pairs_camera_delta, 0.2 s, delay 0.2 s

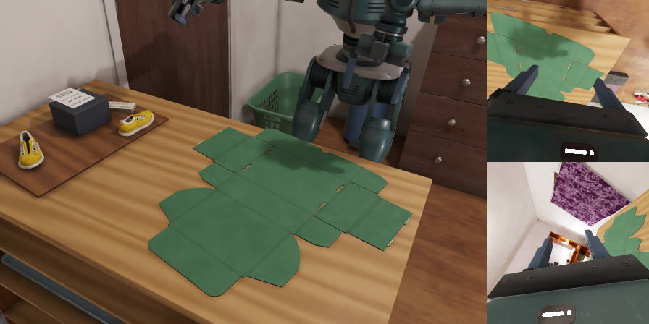R -138 -395 1071, 21 46 -86, -56 78 28, 63. L 296 -167 977, -18 89 43, 82 38 -43, 107. Base. Camera 653, 1 -80 -59

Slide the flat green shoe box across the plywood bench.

R: position x=-19 y=+29 z=-4 rotation rx=+3.7 ry=+18.5 rz=-24.0 grip=-11 | L: position x=-3 y=+18 z=-1 rotation rx=-1.8 ry=-0.3 rz=+2.1 grip=-3 | base forward=+0 left=+0 turn_left=+0.0
